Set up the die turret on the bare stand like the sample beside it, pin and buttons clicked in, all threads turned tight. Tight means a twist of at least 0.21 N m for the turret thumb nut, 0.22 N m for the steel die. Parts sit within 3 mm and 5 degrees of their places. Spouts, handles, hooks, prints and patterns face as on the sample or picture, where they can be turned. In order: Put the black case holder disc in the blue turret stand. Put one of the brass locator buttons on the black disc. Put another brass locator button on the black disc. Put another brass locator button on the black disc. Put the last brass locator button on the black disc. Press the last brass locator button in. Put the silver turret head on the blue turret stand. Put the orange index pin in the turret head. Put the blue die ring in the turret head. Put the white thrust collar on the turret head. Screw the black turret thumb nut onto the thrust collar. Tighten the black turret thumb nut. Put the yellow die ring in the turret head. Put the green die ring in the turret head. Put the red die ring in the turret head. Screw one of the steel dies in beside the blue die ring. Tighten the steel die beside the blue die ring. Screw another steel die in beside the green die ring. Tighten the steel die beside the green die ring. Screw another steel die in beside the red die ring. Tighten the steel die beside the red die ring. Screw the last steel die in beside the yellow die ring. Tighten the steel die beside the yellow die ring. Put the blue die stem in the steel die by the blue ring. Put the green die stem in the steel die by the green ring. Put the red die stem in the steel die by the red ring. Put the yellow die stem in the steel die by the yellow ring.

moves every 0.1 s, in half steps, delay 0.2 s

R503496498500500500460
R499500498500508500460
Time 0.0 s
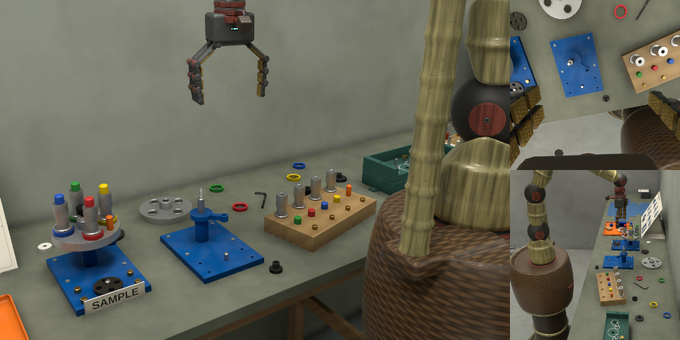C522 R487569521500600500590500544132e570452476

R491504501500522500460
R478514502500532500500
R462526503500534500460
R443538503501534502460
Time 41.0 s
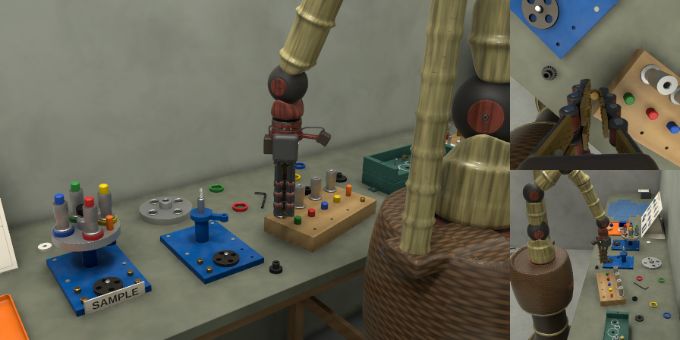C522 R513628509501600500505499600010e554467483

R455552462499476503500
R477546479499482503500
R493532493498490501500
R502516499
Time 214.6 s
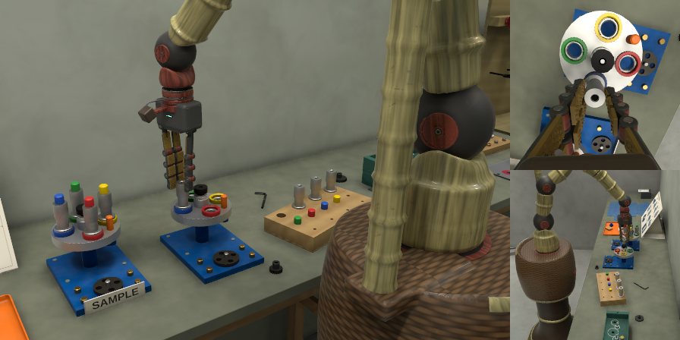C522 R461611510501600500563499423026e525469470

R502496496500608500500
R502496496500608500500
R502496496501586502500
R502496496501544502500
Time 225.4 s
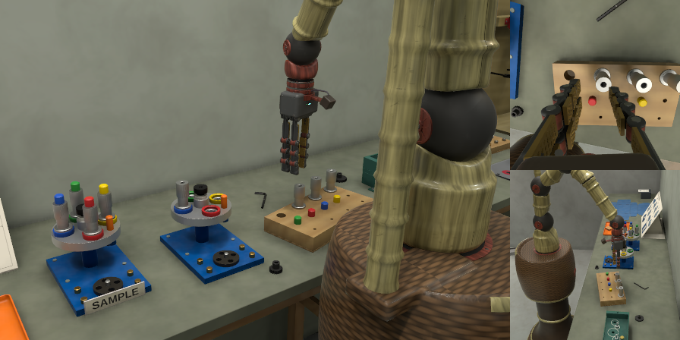C522 R528616548499600499557501582038e555467488

R502512499502492499500
hold
hold
hold
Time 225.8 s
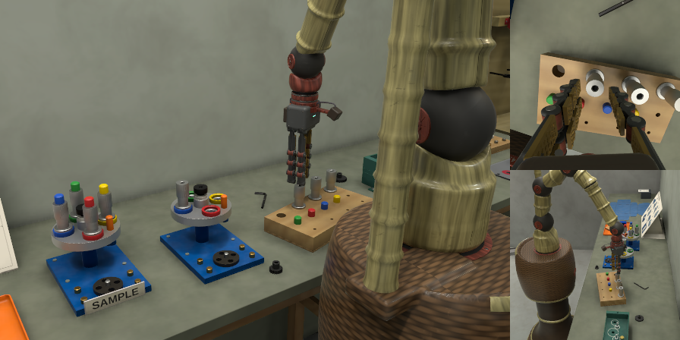C522 R529622549500600499548500588038e554469490

hold
hold
R499498498
hold
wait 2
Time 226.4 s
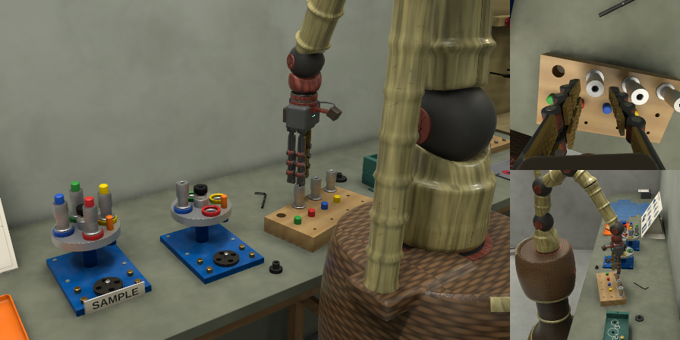C522 R529622549500600500548500588038e554469490

R502504499
R503514501
R503524501
R500528500
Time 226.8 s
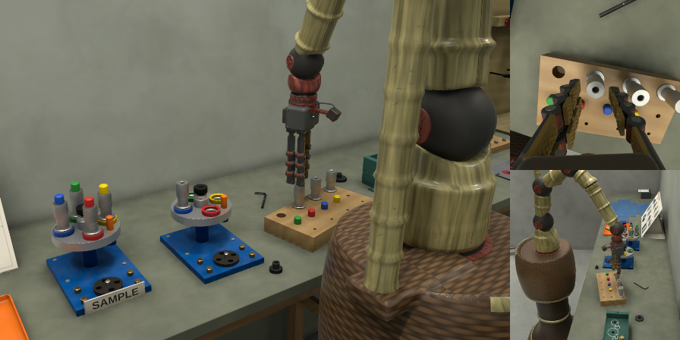C522 R529623549500600500548500588038e553470492

R501524497
R501518497
R502508499
hold
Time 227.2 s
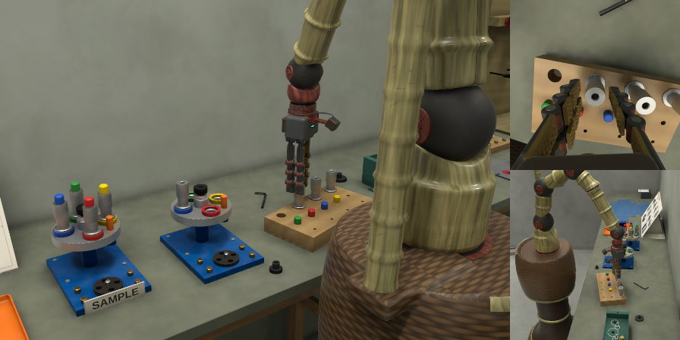C522 R529628549500600499548500588038e552473494

hold
hold
R502496499500500500462
hold
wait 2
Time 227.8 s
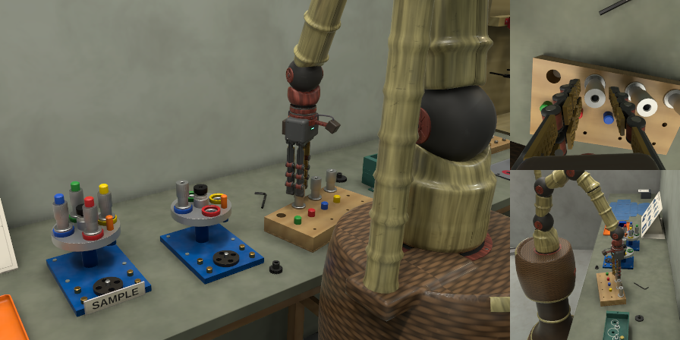C522 R529629550500600500548500588038e552473495

hold
hold
hold
hold
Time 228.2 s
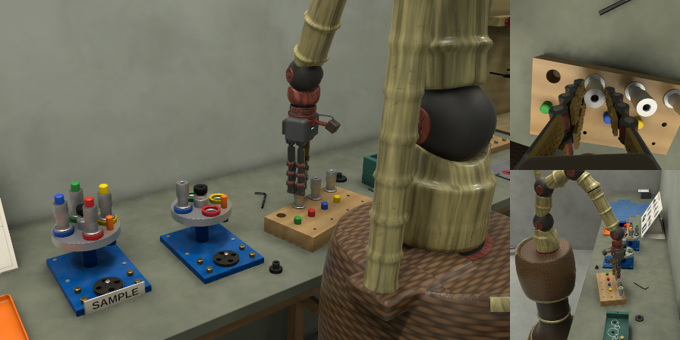C522 R529629550500600500548500588027e552473495

hold
hold
R501490497
R501478497
